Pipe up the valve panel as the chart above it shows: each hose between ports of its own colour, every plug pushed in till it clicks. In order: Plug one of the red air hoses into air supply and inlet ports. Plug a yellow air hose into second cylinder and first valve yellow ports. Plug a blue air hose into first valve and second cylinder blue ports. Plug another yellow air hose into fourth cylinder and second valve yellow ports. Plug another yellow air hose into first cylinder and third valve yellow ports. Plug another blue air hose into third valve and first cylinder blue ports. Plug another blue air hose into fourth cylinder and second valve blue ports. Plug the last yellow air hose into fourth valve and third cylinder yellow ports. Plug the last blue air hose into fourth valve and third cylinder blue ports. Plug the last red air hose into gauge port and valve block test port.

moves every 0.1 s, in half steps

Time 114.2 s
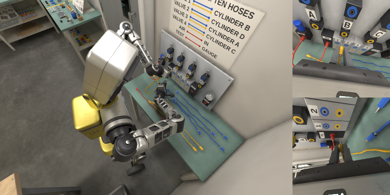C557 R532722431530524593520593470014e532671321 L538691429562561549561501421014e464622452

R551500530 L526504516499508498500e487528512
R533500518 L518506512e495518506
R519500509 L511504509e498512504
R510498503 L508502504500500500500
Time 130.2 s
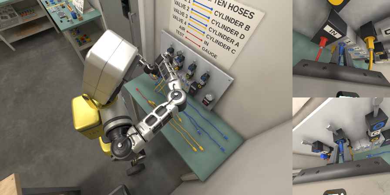C557 R547672436554559560555530422014e530633332 L544711440585550518548444432015e443648460

hold
hold
R517500507 L514500512
R527500510 L521498519
R530500511 L523498523
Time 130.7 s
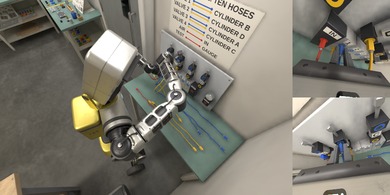C557 R548672436553560560555530422014e530634332 L545711441584551517547444432015e443647460

R533500511 L525496524
R533500511
R525500504
R514500502 L510498510
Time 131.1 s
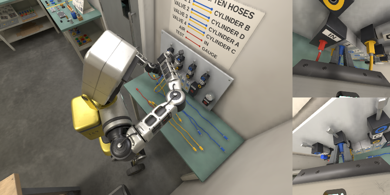C557 R549672437552560561556530423014e530634333 L546711441584552516547443433015e444647460

R503500500 L502500503
R503500500 L501500502
R503500500
hold
